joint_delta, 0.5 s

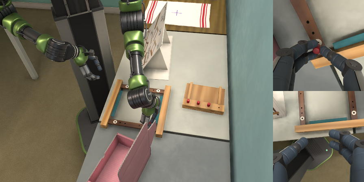R joints -33 -37 123 51 -83 50, 196 -6 189, 24 44 -86, 84 -54 -4, 40, tips 0 -29 145, 12 28 147, -12 28 146. L joints -16 10 67 -25 -101 -46, 470 152 56, 5 -7 -100, -46 88 -9, 2, tips 0 10 144, 12 -9 146, -12 -8 146. Torso joints 820. Base. Camera 1054 -60 1008, -63 17 -76, 34 94 -6

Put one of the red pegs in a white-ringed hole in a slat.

R500500500500500500501t500500500m500500500 L498506478500513510499t500492496i500509496m500505498 B500500500
